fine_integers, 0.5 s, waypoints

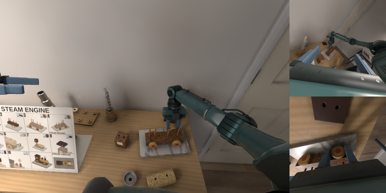R 475 -299 823, -35 8 -93, -21 -98 0, 42. L 491 199 1212, 3 -96 -27, -91 -14 39, 110. Base. Head -17 41. Camera 110 -25 1432, 72 -22 -66, -29 -96 0
47543,-29851,82286,-30319,3175,5567,4250,49057,19935,121169,16303,-10254,8128,11000,0,0,0,-2993,7222

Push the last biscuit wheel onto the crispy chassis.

46168,-29589,82273,-30369,3241,5384,3618,49058,19929,121170,16304,-10254,8128,11000,-7,34,6,-2980,7220
